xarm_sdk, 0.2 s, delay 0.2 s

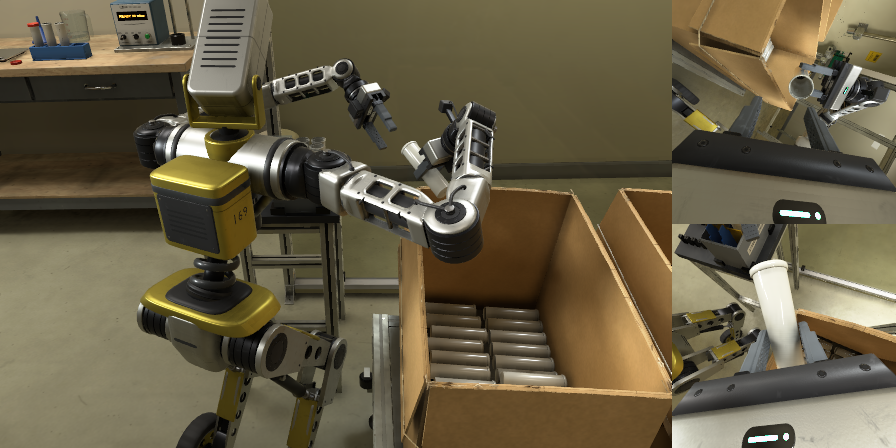R 295 -345 938, 35 55 -76, 85 -53 0, 41. L 355 -217 982, -44 -72 -53, -27 -46 85, 60. Base. Camera -795 -694 1483, 75 41 -51, 46 -89 -4
right.set_servo_cartesian([295.2, -344.8, 938.2, -180.0, -40.5, 57.7])
right.set_gripper_position(319)
left.set_servo_cartesian([354.6, -216.7, 981.6, 122.3, 0.8, -31.2])
left.set_gripper_position(462)
base.move(0.0, 0.0, 0.0)

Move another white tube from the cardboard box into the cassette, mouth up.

right.set_servo_cartesian([294.9, -344.5, 938.8, -179.8, -40.6, 57.6])
right.set_gripper_position(213)
left.set_servo_cartesian([353.1, -252.2, 988.8, 115.4, 0.1, -32.1])
